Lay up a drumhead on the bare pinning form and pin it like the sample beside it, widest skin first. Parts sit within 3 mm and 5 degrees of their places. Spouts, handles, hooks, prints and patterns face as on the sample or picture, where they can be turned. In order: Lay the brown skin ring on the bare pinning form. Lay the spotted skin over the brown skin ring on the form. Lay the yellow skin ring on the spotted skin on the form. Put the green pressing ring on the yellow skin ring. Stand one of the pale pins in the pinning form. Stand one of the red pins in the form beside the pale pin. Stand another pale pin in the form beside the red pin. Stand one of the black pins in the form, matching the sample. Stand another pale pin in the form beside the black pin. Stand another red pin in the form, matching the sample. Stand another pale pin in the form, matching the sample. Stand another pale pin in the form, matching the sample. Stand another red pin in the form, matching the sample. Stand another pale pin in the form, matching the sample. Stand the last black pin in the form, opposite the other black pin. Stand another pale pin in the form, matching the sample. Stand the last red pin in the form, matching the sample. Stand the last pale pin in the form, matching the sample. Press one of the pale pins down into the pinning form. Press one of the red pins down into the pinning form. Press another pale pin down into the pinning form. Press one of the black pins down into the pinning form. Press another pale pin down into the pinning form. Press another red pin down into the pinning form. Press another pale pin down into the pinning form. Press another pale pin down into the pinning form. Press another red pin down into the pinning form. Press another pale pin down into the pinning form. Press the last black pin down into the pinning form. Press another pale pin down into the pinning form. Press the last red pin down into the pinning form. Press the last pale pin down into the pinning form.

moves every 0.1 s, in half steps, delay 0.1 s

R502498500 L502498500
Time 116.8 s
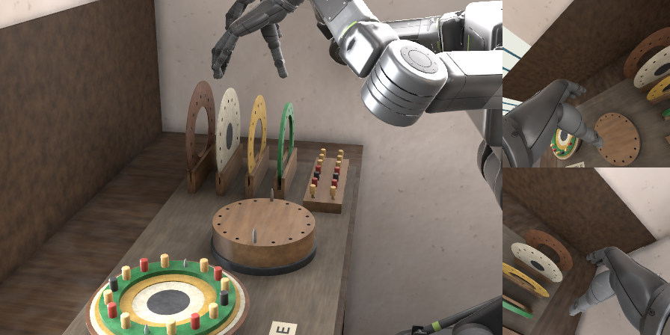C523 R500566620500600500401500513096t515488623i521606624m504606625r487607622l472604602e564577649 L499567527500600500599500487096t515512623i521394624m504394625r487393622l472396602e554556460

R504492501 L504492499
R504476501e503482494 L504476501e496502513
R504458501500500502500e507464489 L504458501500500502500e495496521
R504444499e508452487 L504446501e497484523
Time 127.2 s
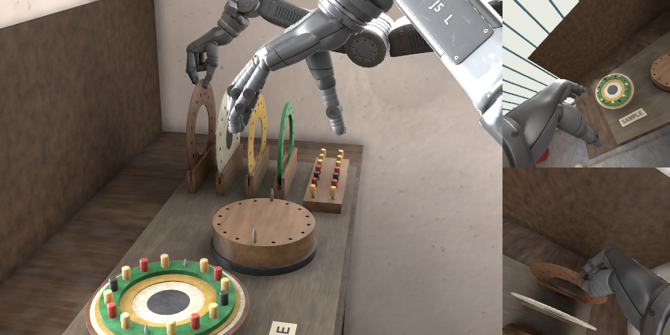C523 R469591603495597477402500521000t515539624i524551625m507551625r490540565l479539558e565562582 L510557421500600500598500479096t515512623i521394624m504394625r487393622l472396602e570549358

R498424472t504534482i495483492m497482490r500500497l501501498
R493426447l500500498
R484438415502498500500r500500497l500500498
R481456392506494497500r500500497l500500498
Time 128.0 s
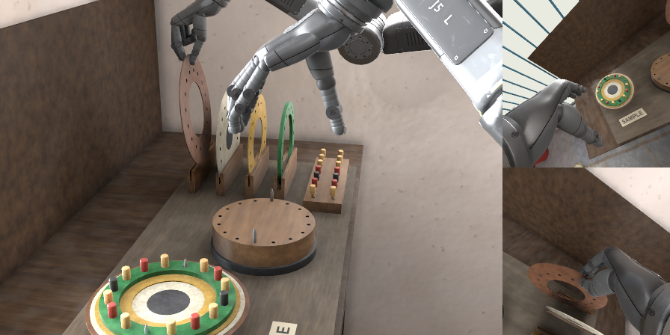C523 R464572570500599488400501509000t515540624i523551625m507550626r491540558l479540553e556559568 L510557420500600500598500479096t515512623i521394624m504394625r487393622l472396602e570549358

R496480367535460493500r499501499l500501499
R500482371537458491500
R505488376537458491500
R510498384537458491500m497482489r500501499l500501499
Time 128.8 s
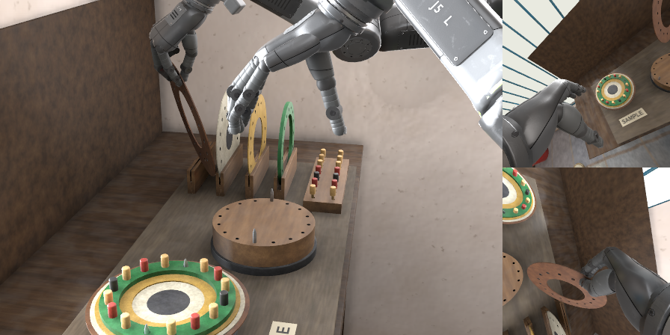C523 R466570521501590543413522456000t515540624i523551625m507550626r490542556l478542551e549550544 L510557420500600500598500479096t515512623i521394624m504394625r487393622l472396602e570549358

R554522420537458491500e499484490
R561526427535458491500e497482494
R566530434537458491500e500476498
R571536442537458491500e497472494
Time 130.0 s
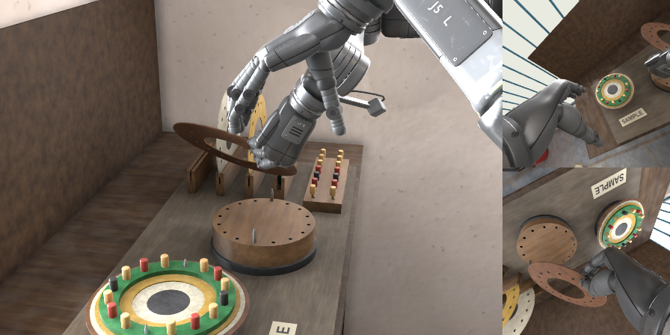C523 R508596492449537578477581446000t515540624i523551625m507550626r490543556l478542551e549548542 L510557420500600500598500479096t515512623i521394624m504394625r487393622l472396602e570549358

R570560511537458491500e512586500
R565556515539460491500e515578504
R557554520539458493500e510544503
R548550524537458493500e503508506
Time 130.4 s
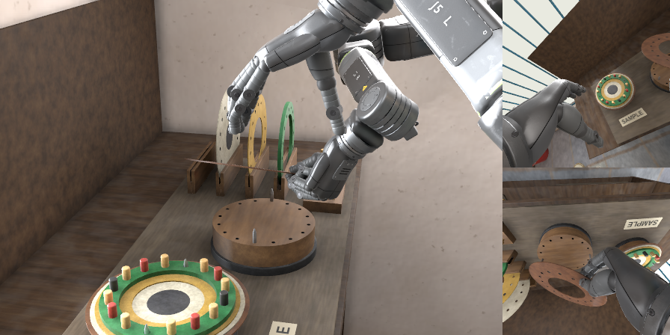C523 R521608494428521567496594467000t515540624i523551625m507550626r490543556l478542551e551563544 L510557420500600500598500479096t515512623i521394624m504394625r487393622l472396602e570549358

R542548528535460493500e501500504
R538544529533464493500
R529532522525472494500
R518520516518482496500
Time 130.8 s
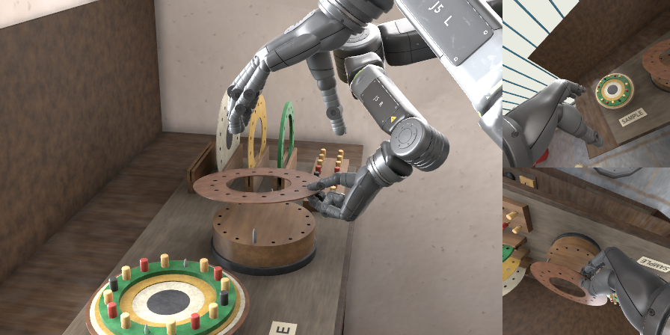C523 R529618499413510548507599492000t515540624i523551625m507550626r490543556l478542551e552563545 L510557420500600500598500479096t515512623i521394624m504394625r487393622l472396602e570549358

R509508509508492497500t504533483i496484492m497482488
hold
hold
hold
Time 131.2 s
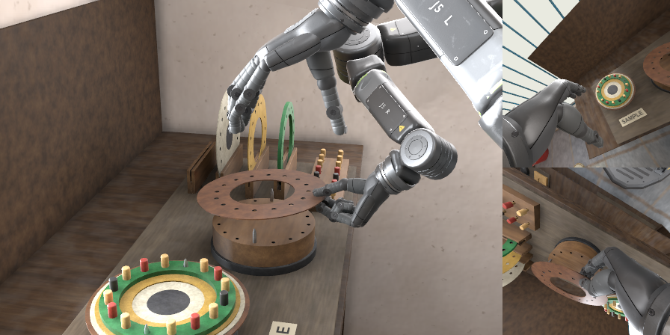C523 R530620500410509543509600498000t515539624i523551625m507550625r490543556l478542551e552563545 L510557420500600500598500479096t515512623i521394624m504394625r487393622l472396602e570549358

hold
hold
R501498504
hold
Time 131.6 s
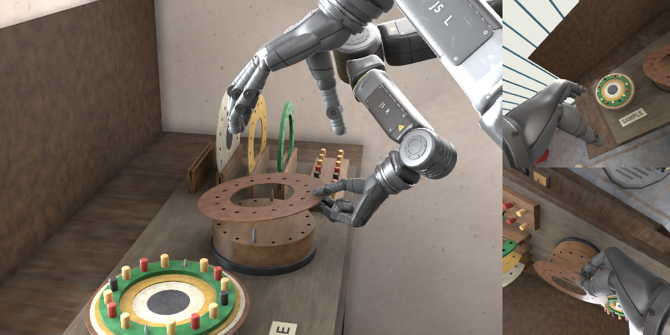C523 R530620500410509543509600498000t515539624i523550625m507550625r490543556l478542551e552563545 L510557420500600500598500479096t515512623i521394624m504394625r487393622l472396602e570549358

hold
hold
R502504500502502502500
R502510500505502503500
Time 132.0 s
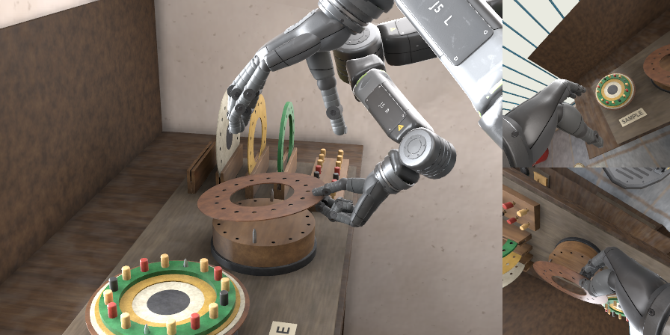C523 R530620500410509544509600498000t515539624i523550625m507550625r490543556l478542551e552563545 L510557420500600500598500479096t515512623i521394624m504394625r487393622l472396602e570549358

R504516501509504505500
R505520503509506505500e508530483
R504524501507504505500e513538488
R504522501505502503500e513536494
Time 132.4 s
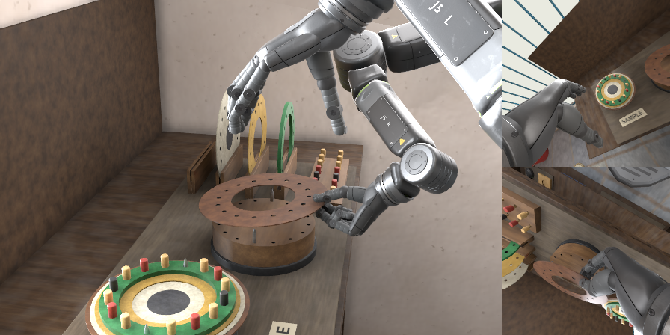C523 R530624500412504547506600503000t515539624i523550625m507550625r490543556l478542551e553569542 L510557420500600500598500479096t515512623i521394624m504394625r487393622l472396602e570549358

R504518501e510528499
R502518502e508526501
R500516502497500496500t504534482i496485493e507516505
R500512502495500491500
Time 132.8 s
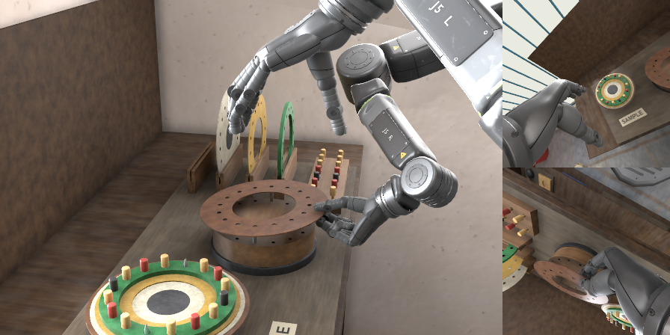C523 R531628500412504547506600504000t515539624i524550625m507550625r490543556l478542551e555574543 L510557420500600500598500479096t515512623i521394624m504394625r487393622l472396602e570549358

R500508502492500483500
R502506502487500478500i494488495
R502504502485502476500
R502504502485500478500
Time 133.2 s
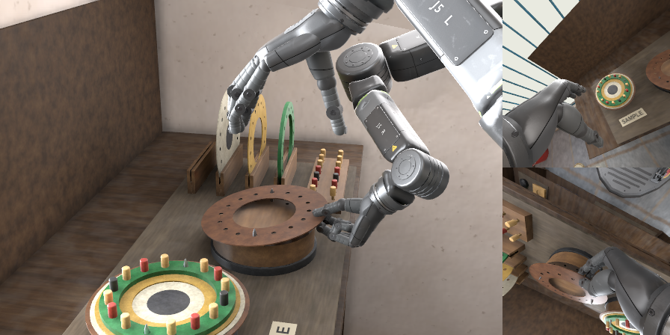C523 R531631500414520547521598496000t516539624i526550625m507550625r490543556l478542551e555573548 L510557420500600500598500479096t515512623i521394624m504394625r487393622l472396602e570549358

R500504502485500478500t504534482i494487493
R500504502485500478500
R500502502488500484500
R502502502492500489500
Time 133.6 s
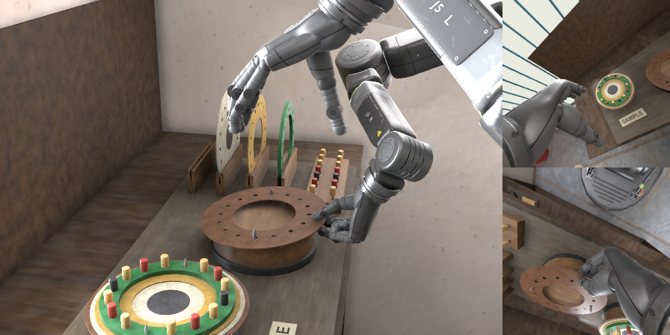C523 R531633500418537544535593486000t516540624i528550625m507550626r490543556l478542551e556573553 L510557420500600500598500479096t515512623i521394624m504394625r487393622l472396602e570549358

hold
R502500502497500496500
hold
Ri492486493
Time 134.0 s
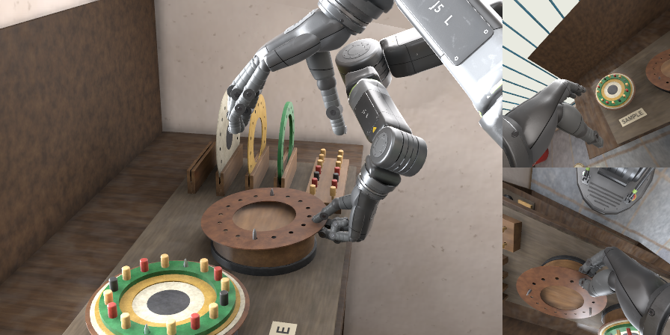C523 R531633500419541543537591484000t516540624i528550625m507551626r490543556l478542551e556573554 L510557420500600500598500479096t515512623i521394624m504394625r487393622l472396602e570549358

hold
Rt500497499i501500500m500499500l501500500
Rt500486500i501500500
Rt501487499i500499500
Rt500485499m500500499
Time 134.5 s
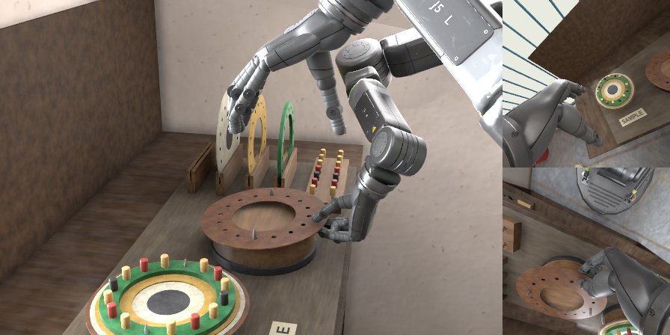C523 R531633500419541543537591484002t516533623i528551625m507550626r490543556l479542551e556573554 L510557420500600500598500479096t515512623i521394624m504394625r487393622l472396602e570549358

Rt499489500i500499500
Rt498496501
Rt498501501
Rm500500501
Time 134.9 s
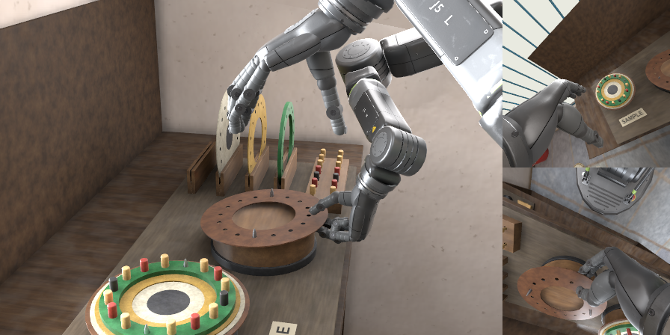C523 R531633500419541543538591484014t515521624i528550625m507551625r490543556l479542551e556573554 L510557420500600500598500479096t515512623i521394624m504394625r487393622l472396602e570549358

hold
Rt500501500
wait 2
R504498501
R508498499
R512498496
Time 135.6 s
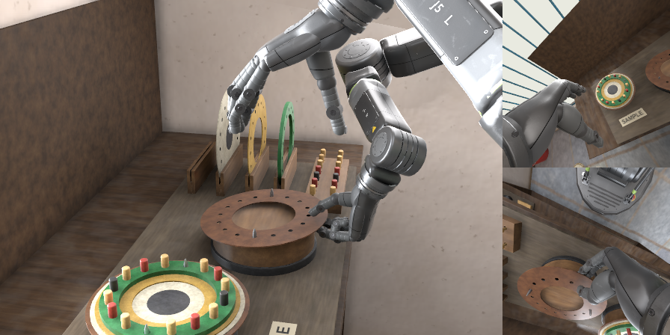C523 R531633500419541543537591484011t514524624i528550625m507551626r490543556l479542551e556573554 L510557420500600500598500479096t515512623i521394624m504394625r487393622l472396602e570549358

R518498496
R523496493
R527496490
R531492488
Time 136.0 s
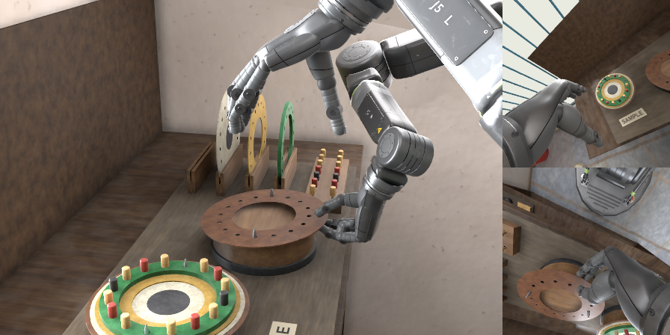C523 R535633498419541543538591484011t514524624i528550625m507551626r490543556l479542551e557574553 L510557420500600500598500479096t515512623i521394624m504394625r487393622l472396602e570549358

R533488487
R529486490
R522486495t500499501
R512490498
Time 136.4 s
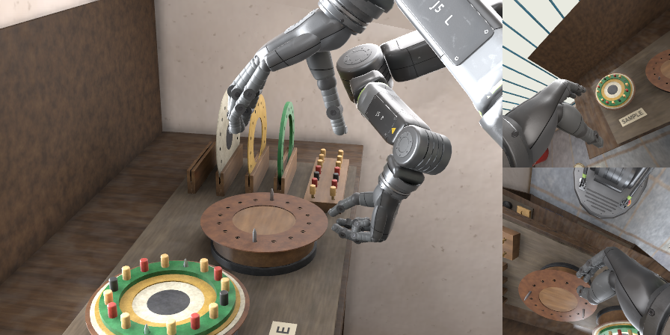C523 R541631496419541543537591484011t514524624i528550625m507551626r490543556l479542551e556575550 L510557420500600500598500479096t515512623i521394624m504394625r487393622l472396602e570549358

Rt500499500
hold
hold
R498482502496508501500t501508500i497509500m499512499r500497510l501497508
R495462507490518503500t501503500i497516500m499517499
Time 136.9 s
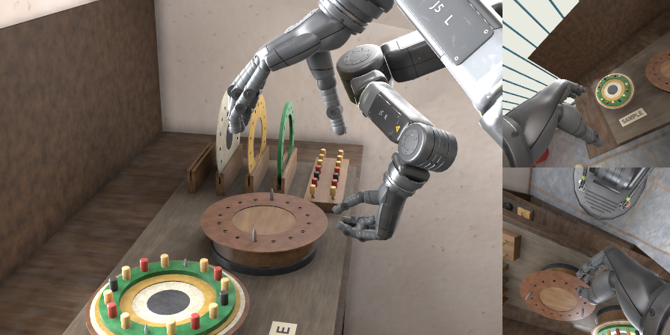C523 R541630496419541543537591484012t514523624i528550625m507551626r490543556l479542551e556574550 L510557420500600500598500479096t515512623i521394624m504394625r487393622l472396602e570549358

R486434518480534505500
R480416527471546506500i499511500r500500502l500500503e487446538
R473412542467552507500i499505500r500500501e485420555
R467416553465556507500i499502500e493412570
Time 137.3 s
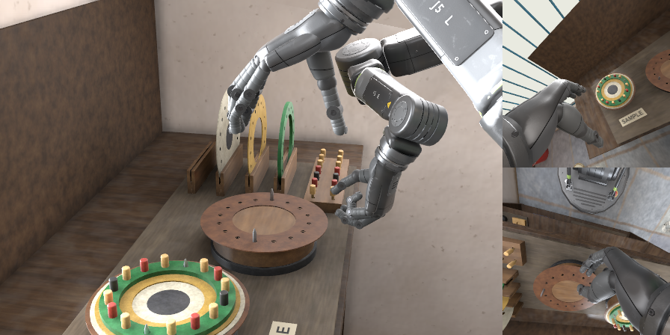C523 R538616500431546555527588461025t515526624i525566625m506567625r490540565l479539559e554565558 L510557420500600500598500479096t515512623i521394624m504394625r487393622l472396602e570549358

R464424561465558507500e509430578
R463426568465558507500e523454582
R462432574465558507500
R457438583465556509500
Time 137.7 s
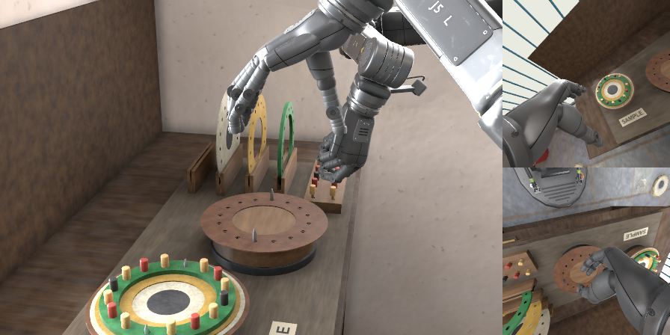C523 R532601513454560566501574433026t515526624i524568625m506568625r490540566l479539559e559554575 L510557420500600500598500479096t515512623i521394624m504394625r487393622l472396602e570549358

R452442593465556509500
R449442602465558507500
R449446602465556507500
R448448606465556509500
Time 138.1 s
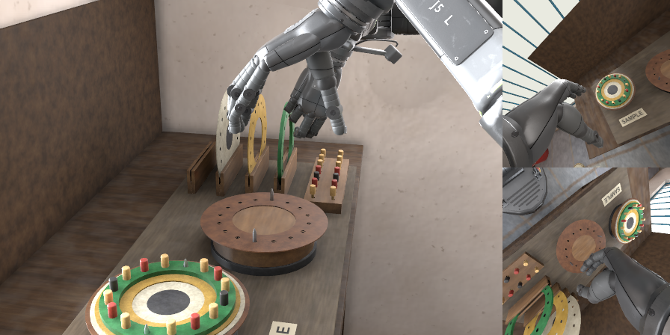C523 R522589532478575562467554423026t515526624i524568625m506568625r490540566l479539559e570552592 L510557420500600500598500479096t515512623i521394624m504394625r487393622l472396602e570549358

R448456608465556509500
R447466610465556507500
R443482615465558507500
R442494619465556507500
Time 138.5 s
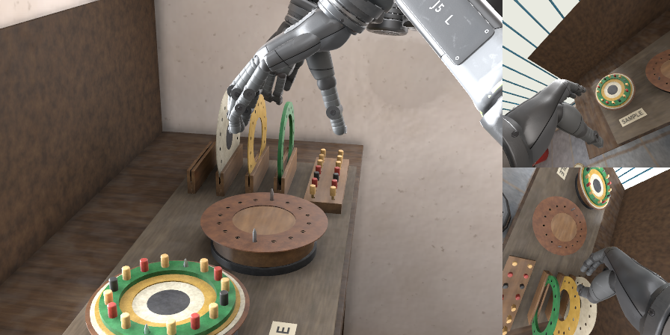C523 R511582554496589546435532432027t515526624i524568625m506568625r490540566l479539559e581552602 L510557420500600500598500479096t515512623i521394624m504394625r487393622l472396602e570549358

R442502621465556509500
R444504621465556509500
R447508612467556509500
R451510602467556507500
